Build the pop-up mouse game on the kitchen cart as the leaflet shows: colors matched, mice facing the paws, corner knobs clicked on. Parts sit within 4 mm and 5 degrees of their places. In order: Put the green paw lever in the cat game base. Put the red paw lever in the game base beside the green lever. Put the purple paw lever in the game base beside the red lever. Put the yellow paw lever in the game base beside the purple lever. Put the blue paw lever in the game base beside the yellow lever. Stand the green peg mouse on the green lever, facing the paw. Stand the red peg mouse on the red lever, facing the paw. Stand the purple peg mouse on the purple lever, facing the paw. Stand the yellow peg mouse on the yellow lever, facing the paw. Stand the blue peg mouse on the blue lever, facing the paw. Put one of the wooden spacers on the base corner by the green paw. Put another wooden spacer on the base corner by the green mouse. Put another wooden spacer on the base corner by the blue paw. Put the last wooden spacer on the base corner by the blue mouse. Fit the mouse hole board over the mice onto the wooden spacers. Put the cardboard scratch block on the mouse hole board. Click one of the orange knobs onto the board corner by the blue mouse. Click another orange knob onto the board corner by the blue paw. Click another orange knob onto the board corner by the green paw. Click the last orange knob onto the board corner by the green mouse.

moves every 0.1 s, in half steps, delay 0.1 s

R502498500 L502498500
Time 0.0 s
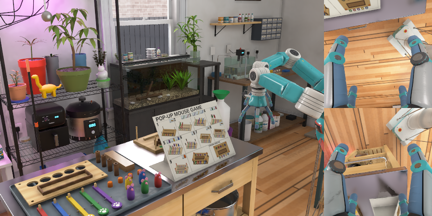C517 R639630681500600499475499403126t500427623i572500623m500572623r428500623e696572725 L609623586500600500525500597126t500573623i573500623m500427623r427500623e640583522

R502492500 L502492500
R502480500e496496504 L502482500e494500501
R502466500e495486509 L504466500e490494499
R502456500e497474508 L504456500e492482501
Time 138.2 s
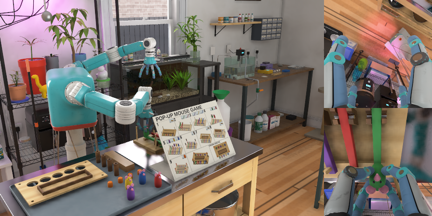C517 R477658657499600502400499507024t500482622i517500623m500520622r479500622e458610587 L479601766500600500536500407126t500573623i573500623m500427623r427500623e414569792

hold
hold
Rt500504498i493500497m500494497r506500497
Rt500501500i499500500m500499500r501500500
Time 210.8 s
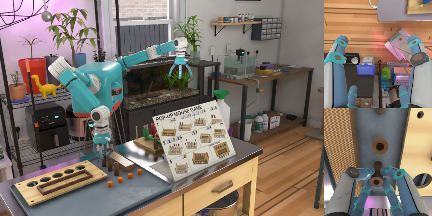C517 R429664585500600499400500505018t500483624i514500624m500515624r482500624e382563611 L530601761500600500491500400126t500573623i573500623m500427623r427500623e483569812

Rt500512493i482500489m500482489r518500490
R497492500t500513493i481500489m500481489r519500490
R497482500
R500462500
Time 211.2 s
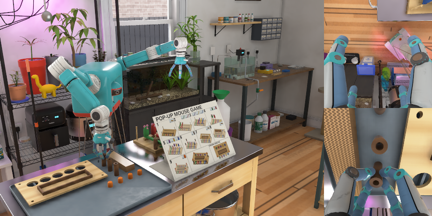C517 R429663585500600500400500505015t500484622i512500622m500513622r483500623e381562612 L530601761500600500491500400126t500573623i573500623m500427623r427500623e483569812

R501442501i483500490
R505424512500498500500r519500490
R512416526501494501500
R522428551501486501500
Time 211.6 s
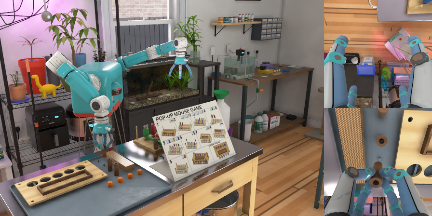C517 R431648588500600500400500503015t500484622i512500622m500513622r483500622e377556617 L530601761500600500491500400126t500573623i573500623m500427623r427500623e483569812

R533448572500476500500
R538466581500470500500e492498503
R538476584501466499500
R538482581501464499500
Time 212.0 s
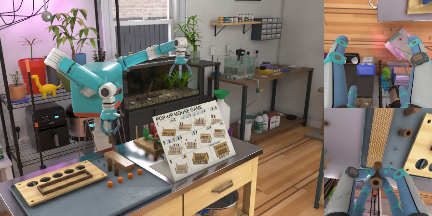C517 R439640605500600500402500482015t500484622i512500622m500513622r483500622e375554619 L530601761500600500491500400126t500573623i573500623m500427623r427500623e483569812

R534484576500466500500
R534484576501466501500
R534484576503466500500
R536486580501466499500
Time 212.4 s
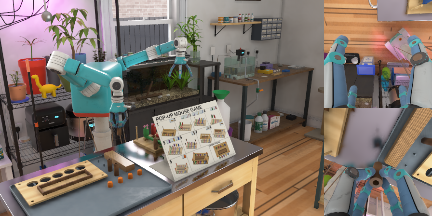C517 R447636622500600500410500456015t500484622i512500622m500513622r483500622e379558615 L530601761500600500491500400126t500573623i573500623m500427623r427500623e483569812

R539486583501466499500
R541488587501468499500
R541492590500474500500i483499490m499483490r519499490
R541496590500484500500
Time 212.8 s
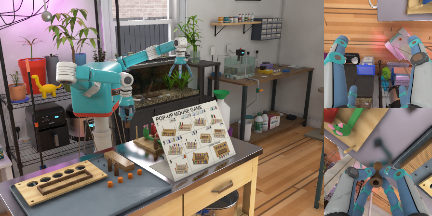C517 R456634641500600500423500436015t500484622i512500622m500513622r483500622e394573605 L530601761500600500491500400126t500573623i573500623m500427623r427500623e483569812

R539500585501492499500
R528508568i483499490m499483490r519499490e591570497
R518514546m499483490r519499490e564544506
R506510524i483499490m499483490r519499489e533524505
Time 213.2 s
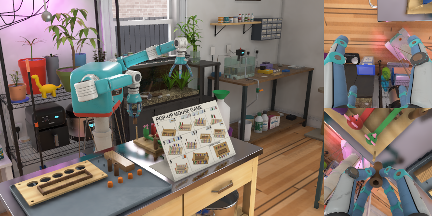C517 R463636656500600500425500433015t500484622i512500622m500513622r483500622e414590603 L530601761500600500491500400126t500573623i573500623m500427623r427500623e483569813

R499504507i483499490m499483490r519499489e509506502
Ri483499490m498483490r519499489
Ri483499490m498483490r519499490
R499496499i483499490m498483490r519499490
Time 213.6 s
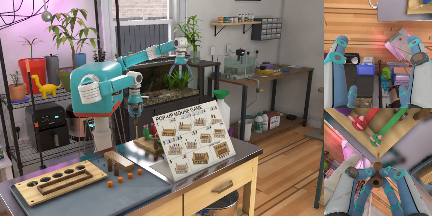C517 R463637657500600500425500434015t500484622i512500622m500513622r483500622e415591603 L530601761500600500491500400126t500573623i573500623m500427623r427500623e483569812

Ri483499490m498483490r519499490
R500500497504500501500i483499491m498483490r519499490
R500504494509500502500i483499491m498483490r519499490
R499508492509500502500i483499490m498483490r519499490
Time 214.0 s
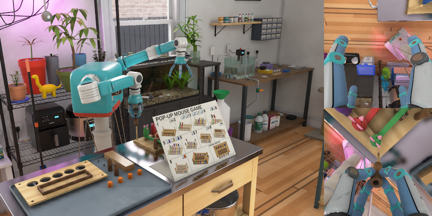C517 R463638656499600503425502434015t500484622i512500623m500513622r483500622e413590603 L530601761500600500491500400126t500573623i573500623m500427623r427500623e483569812

R497514495i483499490m498483490r519499490
R497516500501500499500i483499490m498483490r519499490
R499512501i483499490m498483490r519499490
R500508500i483499490m498483490r519499490
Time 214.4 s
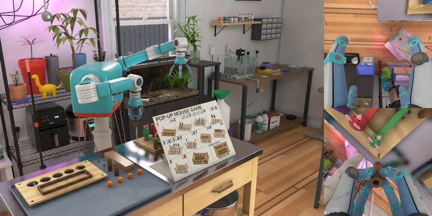C517 R463641656499600505425503434015t500484622i512500623m500513622r483500622e411591603 L530601761500600500491500400126t500573623i573500623m500427623r427500623e483569812

R497506500i483499490m498483490r519499490
R497504500i483499490m498483490r519499490
Ri483499490m498483490r519499490
Ri483499490m498483490r519499490
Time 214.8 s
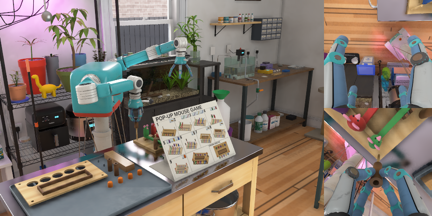C517 R463643656499600505425503434015t500484622i512500623m500513622r483500622e411591603 L530601761500600500491500400126t500573623i573500623m500427623r427500623e483569812

Ri483499490m498483490r519499490
Ri483499490m498483490r519499490
Ri483499490m498483490r519499490
Ri483499490m498483490r519499489
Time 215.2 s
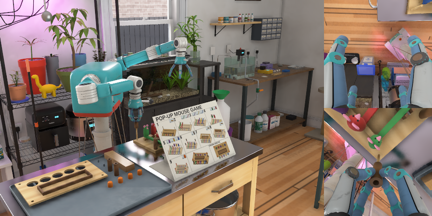C517 R463643656499600505425503434015t500484622i512500623m500513622r483500622e411591603 L530601761500600500491500400126t500573623i573500623m500427623r427500623e483569812

R497498500i483498490m498483490r519499489
Ri483498490m498483490r519498490
Ri483498490m497483490r519498490
Ri483498490m497483490r518498490
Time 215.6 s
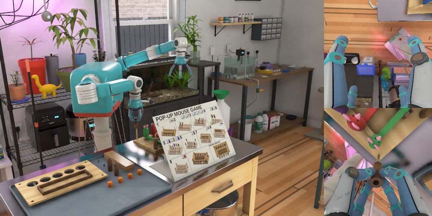C517 R463643656499600505425503434015t500484622i512500623m500513622r483500622e411591603 L530601761500600500491500400126t500573623i573500623m500427623r427500623e483569812

Ri483498490m497483490r519498490
R497500500i483498490m497483490r519498490
R497514500i483498490m497483490r519498490
R497530500i483498490m497483490r519498490
